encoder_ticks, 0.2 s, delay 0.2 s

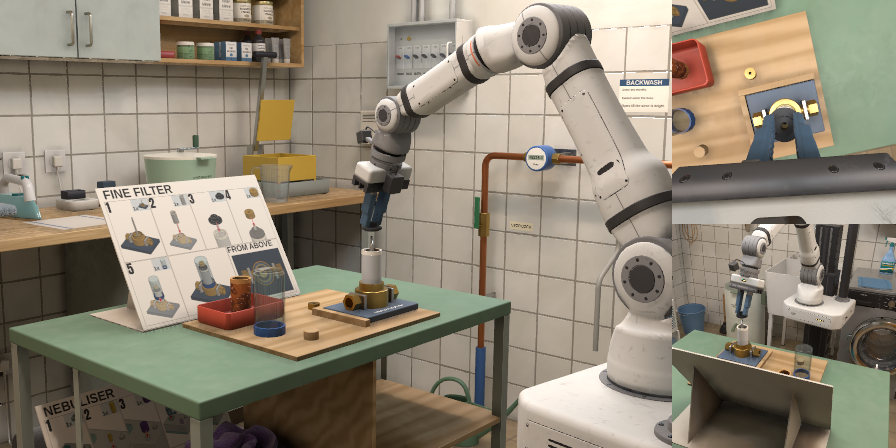R joints 0 27 89 -1 44 0, 701 0 201, 35 -1 -94, 1 -100 1, 20. Torso joints 445. Camera -574 1091 441, 78 -61 -15, -62 -79 0
2045,2350,3060,2039,2549,2048,20,445

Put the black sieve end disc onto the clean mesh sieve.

2045,2363,3078,2038,2519,2048,0,445
